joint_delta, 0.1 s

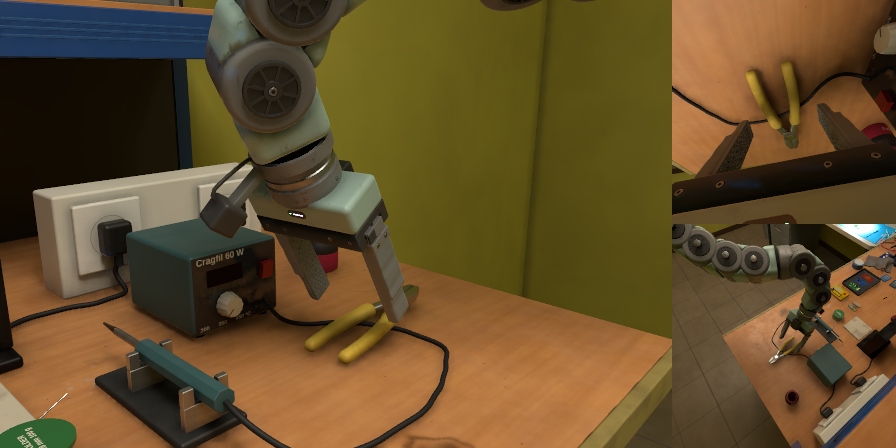R joints -2 6 30 14 38 -38 -37, 329 -353 49, -50 -6 -86, 13 -99 0, 84. Torso joints 469. Base. Camera 740 18 269, -70 -67 -26, -69 72 0

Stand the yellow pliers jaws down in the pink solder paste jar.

R492500494492489509494488 B500500500
